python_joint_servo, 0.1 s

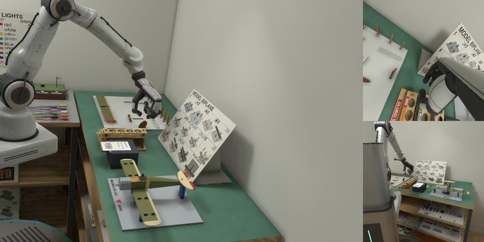R joints 9 20 106 -48 49 45, 607 -159 103, -25 1 -97, 67 -72 -18, 9, tips 25 45 154, 25 89 157, 9 62 105, -14 57 94, -30 56 85. Torso joints 485. Base. Camera -599 -1291 793, 74 56 -38, 64 -75 16
arm.servo_j([0.159, 0.346, 1.854, -0.836, 0.864, 0.785])
arm.gripper.move(0.009)
arm.move_thumb(0.025, 0.045, 0.154)
arm.move_index(0.025, 0.089, 0.157)
arm.move_middle(0.009, 0.062, 0.105)
arm.move_ring(-0.014, 0.057, 0.094)
arm.move_little(-0.030, 0.056, 0.085)
torso.move(0.485)
base.move(0.000, 0.000, 0.000)

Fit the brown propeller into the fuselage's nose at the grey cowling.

arm.servo_j([0.052, 0.339, 1.893, -0.937, 0.803, 0.996])
arm.move_index(0.025, 0.089, 0.156)
arm.move_middle(0.008, 0.062, 0.106)
